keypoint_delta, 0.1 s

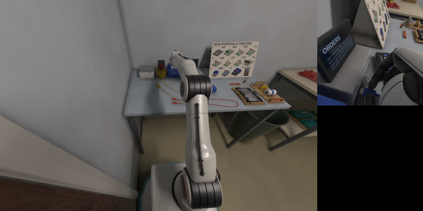R 252 536 861, 0 90 44, 100 0 1, 2, tips 22 51 154, 26 83 156, 9 64 89, -14 61 79, -31 59 72. Base. Camera 562, 0 73 68, 100 0 0

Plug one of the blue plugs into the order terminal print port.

R500500500505500500496500500t500508496i502490495m500500500r500500499l501500500 B500500500
